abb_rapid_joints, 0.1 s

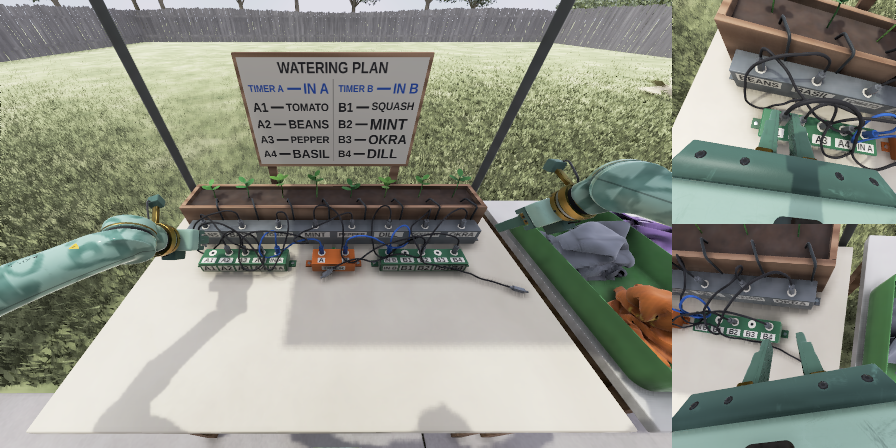R joints 95 75 -93 95 104 -63 19, 561 -426 197, 48 16 -86, 34 -94 1, 34. L joints 60 67 -67 106 55 -58 66, 577 370 127, 68 0 -73, -1 -100 -1, 14. Torso joints 313. Base. Head 0 43. Camera 159 0 574, 73 0 -68, 0 -100 0
T_ROB_R: MoveAbsJ [95.0,74.5,-92.7,95.4,104.2,-63.2,18.8], vmax, fine, tool0;
T_ROB_R: g_MoveTo 33.8;
T_ROB_L: MoveAbsJ [59.7,67.4,-67.3,106.0,55.3,-57.6,66.2], vmax, fine, tool0;
T_ROB_L: g_MoveTo 14.4;
Set_torso [313.0];
Set_base [0.0,0.0,0.0];
Set_head [-0.1,43.0];

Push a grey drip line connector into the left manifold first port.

T_ROB_L: MoveAbsJ [57.0,65.1,-67.6,101.7,50.0,-53.3,66.5], vmax, fine, tool0;
T_ROB_L: g_MoveTo 0.0;
Set_base [-0.1,0.0,0.0];
